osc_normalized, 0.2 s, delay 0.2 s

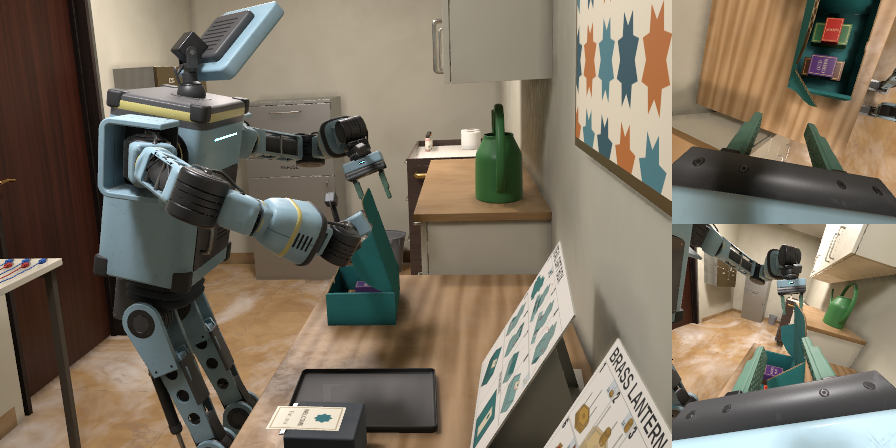R 448 -135 260, -6 100 -1, 88 6 48, 50. L 466 217 252, 34 -23 -91, -94 -5 -34, 60. Base. Camera 725 -1728 612, -19 96 -21, 98 18 -6

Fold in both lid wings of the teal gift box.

[0.125, 0.014, -0.269, -0.003, 0.118, -0.011, 0.10, 0.017, 0.002, -0.087, -0.331, 0.022, -0.108, 0.18, 0.000, 0.000, 0.000]
